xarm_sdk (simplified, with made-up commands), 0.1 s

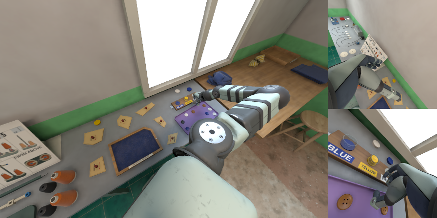R 260 -633 49, 0 0 -100, 76 -65 0, 27, tips 13 12 91, 13 66 92, 5 37 61, -8 34 54. L 466 123 626, 48 -68 -56, -56 -73 40, 81, tips 13 10 103, 18 -89 104, 3 -89 105, -11 -90 102. Base. Head -50 54. Camera 99 -58 706, 38 -45 -81, -77 -64 0
right.set_servo_cartesian([260.3, -633.1, 49.3, -179.7, 0.1, 49.5])
right.set_gripper_position(283)
right.move_thumb(12.8, 11.9, 90.8)
right.move_index(13.2, 65.8, 91.7)
right.move_middle(5.4, 36.9, 61.3)
right.move_ring(-8.3, 33.7, 54.3)
left.set_servo_cartesian([466.1, 123.3, 626.1, 144.3, -46.3, -10.1])
left.set_gripper_position(850)
left.move_thumb(12.6, 10.3, 103.3)
left.move_index(17.8, -89.0, 104.3)
left.move_middle(3.4, -89.5, 105.3)
left.move_ring(-10.6, -90.1, 102.1)
base.move(0.0, 0.0, 0.0)
head.move(-50.0, 54.0)

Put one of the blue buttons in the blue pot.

right.set_servo_cartesian([203.6, -630.6, 46.7, -179.7, 0.0, 49.8])
right.set_gripper_position(287)
right.move_thumb(12.9, 12.0, 90.9)
right.move_index(13.1, 66.6, 91.6)
right.move_middle(5.4, 36.9, 62.2)
right.move_ring(-8.3, 33.8, 54.9)
left.set_servo_cartesian([466.6, 123.3, 625.9, 144.3, -46.3, -10.1])
base.move(-0.2, 0.1, 0.0)
